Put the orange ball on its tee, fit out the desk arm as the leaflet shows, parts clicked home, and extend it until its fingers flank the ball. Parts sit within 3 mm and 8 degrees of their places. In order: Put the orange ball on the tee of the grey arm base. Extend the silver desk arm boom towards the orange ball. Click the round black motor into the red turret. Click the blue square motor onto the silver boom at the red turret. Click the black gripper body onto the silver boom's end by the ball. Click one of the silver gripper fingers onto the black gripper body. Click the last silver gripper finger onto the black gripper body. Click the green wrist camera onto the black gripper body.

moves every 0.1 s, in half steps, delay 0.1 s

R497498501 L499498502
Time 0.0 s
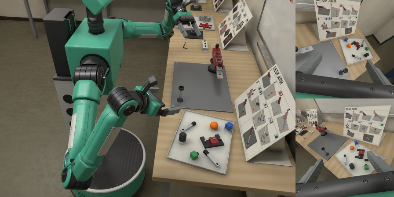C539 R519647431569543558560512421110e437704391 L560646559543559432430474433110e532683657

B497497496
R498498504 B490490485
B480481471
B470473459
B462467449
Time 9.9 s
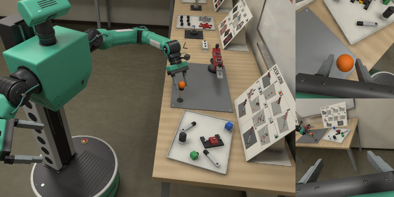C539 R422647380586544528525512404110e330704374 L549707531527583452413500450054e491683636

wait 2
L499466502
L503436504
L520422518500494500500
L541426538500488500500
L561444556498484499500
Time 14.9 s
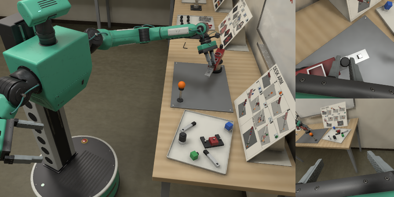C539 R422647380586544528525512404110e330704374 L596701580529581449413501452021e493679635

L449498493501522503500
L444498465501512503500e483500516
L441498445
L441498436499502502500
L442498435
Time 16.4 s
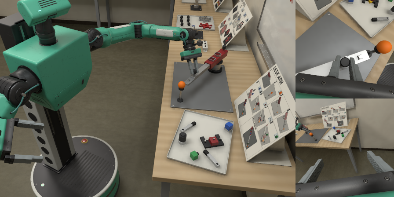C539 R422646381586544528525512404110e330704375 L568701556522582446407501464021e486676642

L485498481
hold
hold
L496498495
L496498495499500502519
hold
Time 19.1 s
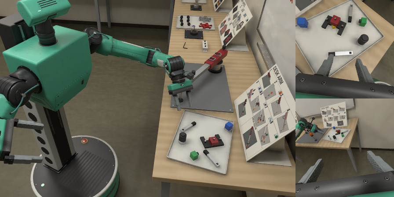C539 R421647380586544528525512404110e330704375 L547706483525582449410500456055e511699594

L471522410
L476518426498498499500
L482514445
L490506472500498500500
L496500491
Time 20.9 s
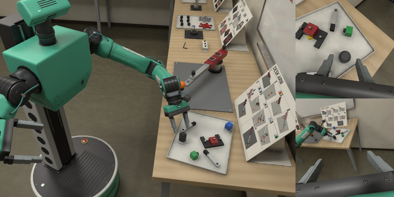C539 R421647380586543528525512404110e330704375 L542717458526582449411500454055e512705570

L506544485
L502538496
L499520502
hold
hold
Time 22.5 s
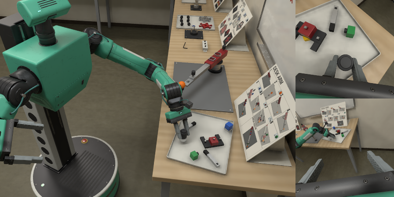C539 R421647380586543528525512404110e330704375 L545721456526582450411500453033e512706569

L541460597498490499500
L544468599498490499500
L543474598500490500500
L544476599500490500500
L543476601500490500500
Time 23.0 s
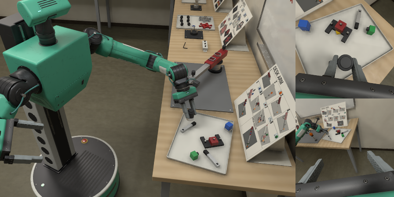C539 R421647380586543528525512404110e330704375 L557710483532582452417500445033e511700592

L543478601500490500500
L543478601500492500500
L543478601500492500500
L543476601500490500500
L543478601500490500500
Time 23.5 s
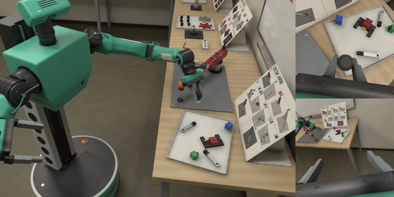C539 R421647380586543528525512404110e330704375 L568705508535582455421500439033e507694608

L543478601500490500500
L544478599500490500500
L543478601500490500500
L543478601500490500500
L542478600500492500500
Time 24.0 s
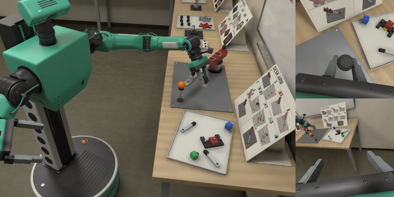C539 R421647380586543528525512404110e330704375 L581699535539582458427500432033e501687623

L542476600500492500500
L542476600501490498500
L542476600501490498500
L542476600500490500500
L543476601500490500500
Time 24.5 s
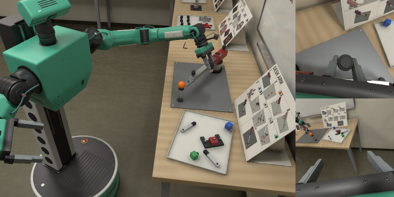C539 R421646381586543528525512404110e330704375 L593694562542582462433500426033e497680631

L541476597501490498500
L541478597501490498500
L542478600500490500500
L542482600500490500500
L542492600501488498500
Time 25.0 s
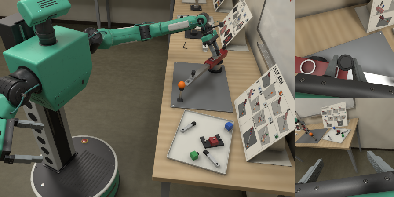C539 R421646381586544528525512404110e330704375 L605688590545582465440500420033e497675632

L540504594501488498500
L528522570503490499500
L515536540503492499500
L507526517
L500506504
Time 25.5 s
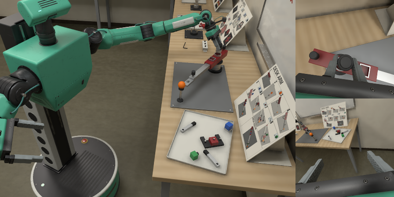C539 R422646381586544528525512404110e330704375 L615693611549582470448500415033e499674630

hold
L496496498
hold
hold
L496496498
L497494496
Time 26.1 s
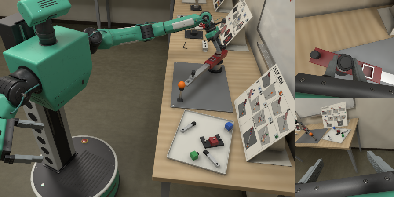C539 R422646381586544528525512404110e330704375 L615693611549582471448501415033e499674630

hold
L496496498
hold
hold
L496498503
L496504503
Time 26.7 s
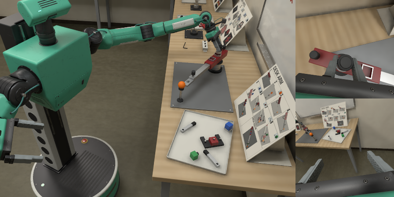C539 R422646381586544528525512404110e330704375 L615693611549582471448501415033e499674630

L495510502
L496516500
L497520501
L498522499
L498514499
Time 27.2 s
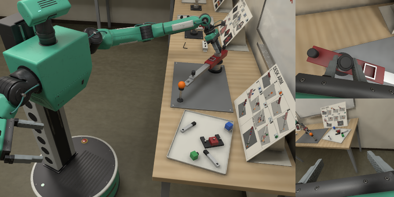C539 R421646381586544528525512404110e330704375 L615698611549582470448500415033e498676631

L500508500499500502500
hold
hold
L497502501
L497496501
hold
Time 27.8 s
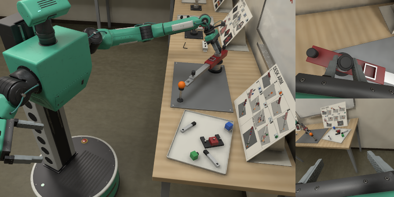C539 R422647380586544528525512404110e330704375 L615698611549582470448501415033e498676631

L497494501
hold
hold
L497496501500500500517
hold
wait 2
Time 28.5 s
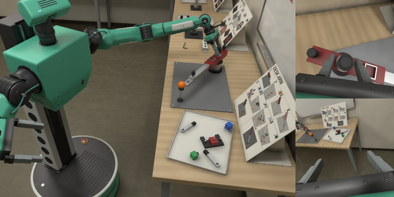C539 R422646381586544528525512404110e330704374 L615698611549582471448501415050e498676631

hold
hold
L498464499
L498432495e518486483
L494420469498504499500
L491426441500508500500
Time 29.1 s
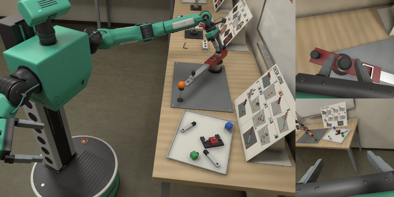C539 R422646381586544528525512404110e330704375 L615691611549582470448500415050e500674630

L488452416500510500500
L485482397500512500500
L485504392500512500500
L485514392498510499500
L485520392498508499500
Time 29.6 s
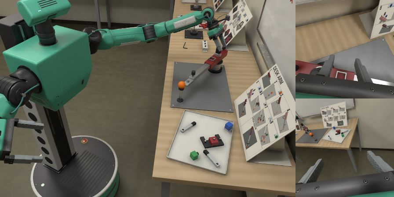C539 R422647381586544528525512404110e330704375 L612681588546582466440500420050e504674624

L485522392500508500500
L486522390500510500500
L485522392498510499500
L486522395498508499500
L486522395500508500500e522526446
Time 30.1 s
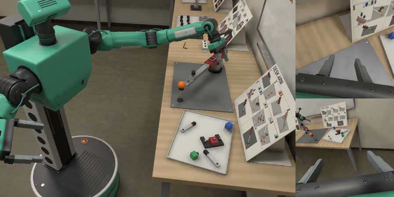C539 R422647380586544528525512404110e330704375 L608688558543582462434500425050e508680616

L485520392500508500500
L485522392498508499500
L486522395498508499500
L486522395500508500500
L486522395501508498500
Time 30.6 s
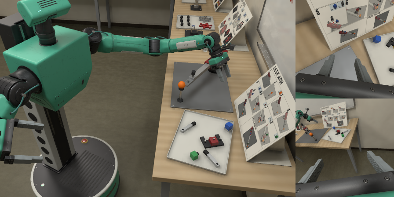C539 R421647380586544528525512404110e330704375 L605695528540581458428500430050e514686601

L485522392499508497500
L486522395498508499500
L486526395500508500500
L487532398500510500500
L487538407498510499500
